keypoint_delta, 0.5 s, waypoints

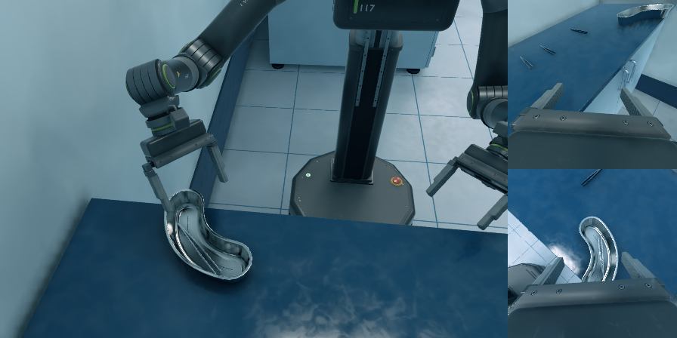R -144 600 481, 28 84 -47, -78 -9 -62, 110. L 359 685 487, -70 47 -54, -49 23 84, 110. Camera 736, -4 75 66, 100 6 0

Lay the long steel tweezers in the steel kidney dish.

done
